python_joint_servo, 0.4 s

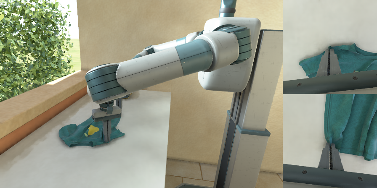R joints 72 35 -100 97 -108 73 -24, 586 -185 815, 0 -1 -100, 100 0 0, 4. L joints 75 31 -105 101 72 -71 23, 555 134 814, 0 0 -100, 79 61 0, 3. Torso joints 787. Base. Camera 261 930 1339, 15 -94 -32, -98 -17 3
right.servo_j([1.265, 0.613, -1.740, 1.685, -1.881, 1.267, -0.428])
right.gripper.move(0.004)
left.servo_j([1.305, 0.537, -1.825, 1.764, 1.248, -1.239, 0.402])
left.gripper.move(0.003)
torso.move(0.787)
base.move(0.000, 0.000, 0.000)

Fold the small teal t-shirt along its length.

right.servo_j([1.286, 0.630, -1.728, 1.713, -1.856, 1.286, -0.429])
left.servo_j([1.332, 0.557, -1.818, 1.783, 1.275, -1.257, 0.354])
